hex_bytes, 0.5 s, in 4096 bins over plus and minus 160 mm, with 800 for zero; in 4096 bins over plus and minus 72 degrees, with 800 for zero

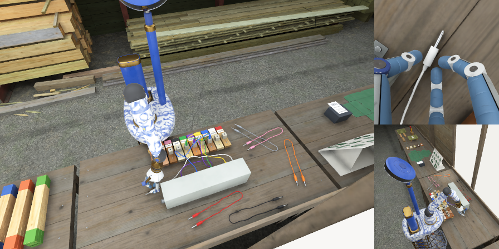R -226 1062 421, -25 93 -27, -47 13 88, 21, tips 0 -32 146, 10 6 147, -10 6 146. Base. Camera 1092, -2 77 64, 100 3 0

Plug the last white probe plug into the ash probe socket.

7F2804836800800800D91800800800800800800800800800800800800
